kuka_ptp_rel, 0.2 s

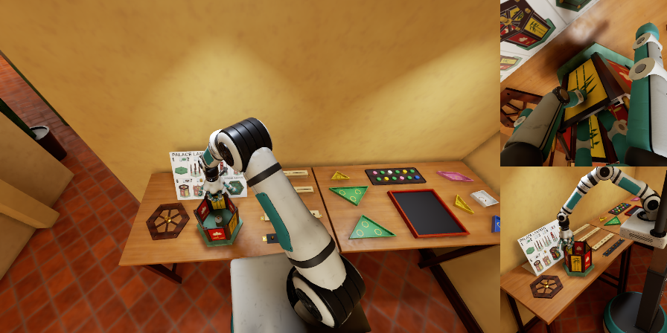R joints -30 51 92 4 42 -151, 534 284 979, -11 -1 -99, -99 4 11, 1, tips 0 -6 145, 100 -33 140, 5 7 147, -6 8 148, -89 -29 145. Torso joints 874. Base. Camera 20 179 1816, 64 -9 -76, -13 -99 0

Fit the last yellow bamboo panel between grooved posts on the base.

PTP_REL {A1 -0.01, A2 -0.03, A3 -0.04, A4 0.00, A5 0.08, A6 0.02}
GRIP(0.0)
SET_thumb({thumb_x 2.0, thumb_y -13.9, thumb_z 10.5})
SET_middle({middle_x 12.3, middle_y 15.6, middle_z 16.5})
SET_ring({ring_x -7.6, ring_y 7.1, ring_z 6.1})
